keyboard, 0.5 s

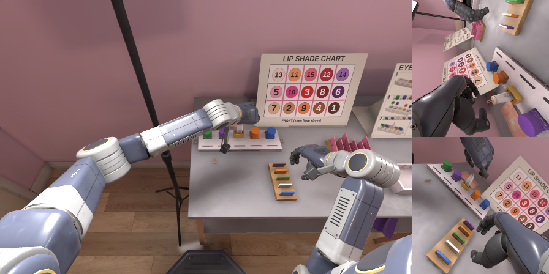R 309 565 296, 0 100 -1, -19 1 98, 43, tips 14 18 124, 23 76 125, 7 76 126, -10 40 66, -21 39 60. L 138 536 501, -3 70 71, -100 -1 -3, 16, tips 17 -25 107, 17 -69 108, 6 -43 74, -10 -40 65, -21 -39 59. Base. Head 0 53. Camera 662, 0 80 60, 100 0 0

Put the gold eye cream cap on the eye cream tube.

L> a44 r10 s55 k12 l1 x3 thumb 0 1 0 index 1 3 0
